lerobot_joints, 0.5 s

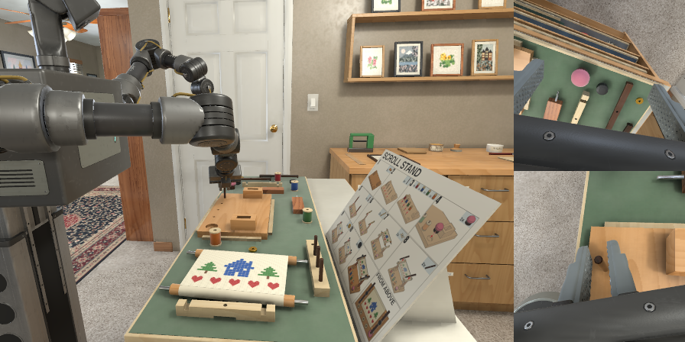R joints 89 -15 -109 79 -26 3 -90, 424 291 81, -8 70 -71, 99 12 0, 18. L joints -3 125 3 128 -65 26 136, 336 488 243, 0 0 -100, 0 100 0, 110. Torso joints 710. Base. Camera 490 -741 399, 5 97 -24, 100 -6 -1
{"right_j1.pos": 88.7, "right_j2.pos": -15.3, "right_j3.pos": -109.3, "right_j4.pos": 78.8, "right_j5.pos": -26.1, "right_j6.pos": 3.1, "right_j7.pos": -90.0, "right_grip.pos": 16, "left_j1.pos": -3.3, "left_j2.pos": 125.5, "left_j3.pos": 2.9, "left_j4.pos": 128.3, "left_j5.pos": -65.4, "left_j6.pos": 26.4, "left_j7.pos": 136.2, "left_grip.pos": 100, "t1.pos": 709.7, "forward.pos": 0.0, "left.pos": 0.0, "turn_left.pos": 0.0}

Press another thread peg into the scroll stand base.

{"right_j1.pos": 94.3, "right_j2.pos": -7.0, "right_j3.pos": -106.9, "right_j4.pos": 85.5, "right_j5.pos": -29.3, "right_j6.pos": 7.0, "right_j7.pos": -89.2, "right_grip.pos": 23, "left_j1.pos": -3.4, "left_j2.pos": 125.6, "left_j3.pos": 3.0, "left_j4.pos": 128.3, "left_j5.pos": -65.4, "left_j6.pos": 26.4, "left_j7.pos": 136.2, "left_grip.pos": 100, "t1.pos": 709.7, "forward.pos": 0.0, "left.pos": 0.0, "turn_left.pos": 0.0}
